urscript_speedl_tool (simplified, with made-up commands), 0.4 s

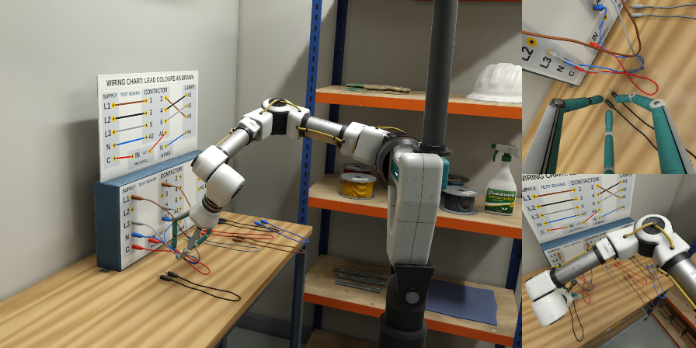R -210 579 1378, -47 81 36, 76 57 -30, 27, tips 0 -20 199, 17 10 199, -17 10 200. Base. Camera 1525, 1 24 97, 100 -5 0

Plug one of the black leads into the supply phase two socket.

speedl(in_tool([0.000, 0.031, 0.050, -0.01, -0.13, 0.12]), a=5)
rq_move(217)
set_thumb([0.000, 0.000, 0.000])
set_index([0.000, 0.000, 0.000])
set_middle([0.000, 0.000, 0.000])
set_base([0.000, 0.000, 0.000])
